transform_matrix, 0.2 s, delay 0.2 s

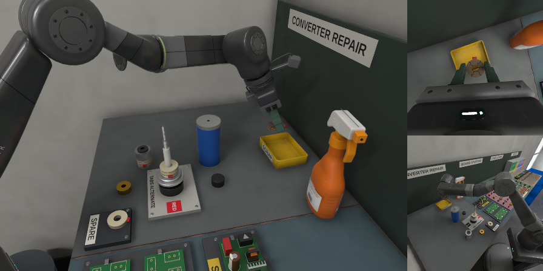R 792 -238 1054, 27 -33 -91, -76 -65 1, 43. Base. Camera 212 -501 1434, 61 56 -56, 66 -75 -4
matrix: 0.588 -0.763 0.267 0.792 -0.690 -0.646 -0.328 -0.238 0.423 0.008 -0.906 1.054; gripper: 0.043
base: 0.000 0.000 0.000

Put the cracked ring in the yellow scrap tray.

matrix: 0.727 -0.594 0.344 0.828 -0.539 -0.804 -0.250 -0.254 0.425 -0.004 -0.905 1.002; gripper: 0.033
